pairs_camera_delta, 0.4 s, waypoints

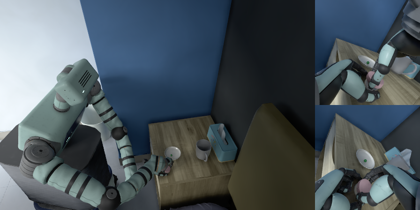R 51 360 1168, 3 76 65, 65 -51 56, 32, tips 14 18 104, 20 62 105, 4 63 105. L 48 372 1181, 97 20 16, -1 65 -76, 26, tips 13 -12 104, 13 -63 105, 6 -37 53. Base. Camera 1546, -3 -76 -65

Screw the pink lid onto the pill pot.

R: position x=+0 y=+1 z=+1 grip=-15 thumb thumb_x=+4 thumb_y=+38 thumb_z=-17 index index_x=-3 index_y=-22 index_z=-7 middle middle_x=+1 middle_y=-21 middle_z=-8 | L: position x=+1 y=+1 z=+0 rotation rx=+0.0 ry=+0.0 rz=+0.0 grip=-1 thumb thumb_x=+0 thumb_y=+1 thumb_z=+0 index index_x=+0 index_y=+0 index_z=+0 middle middle_x=+0 middle_y=+0 middle_z=+1 | base forward=+0 left=+0 turn_left=+0.0
